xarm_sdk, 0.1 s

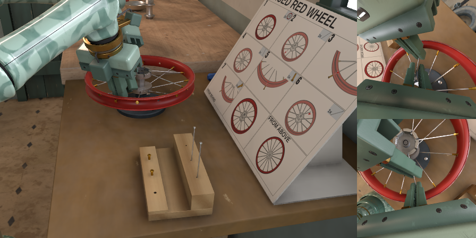R 536 132 75, 4 34 -94, 99 -12 0, 3. L 541 169 79, 44 -50 -75, -77 21 -60, 10. Base. Camera 806 -489 406, -19 84 -50, 97 24 3
right.set_servo_cartesian([535.7, 132.3, 75.3, -179.9, -20.1, 83.4])
right.set_gripper_position(20)
left.set_servo_cartesian([541.5, 168.5, 79.1, -141.3, -17.1, -118.4])
left.set_gripper_position(79)
base.move(0.0, 0.0, 0.0)

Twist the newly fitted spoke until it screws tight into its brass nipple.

right.set_servo_cartesian([536.5, 131.3, 75.1, -180.0, -20.1, 83.4])
right.set_gripper_position(0)
left.set_servo_cartesian([541.8, 168.7, 79.2, -166.6, -23.1, -104.5])
base.move(0.0, 0.1, 0.0)
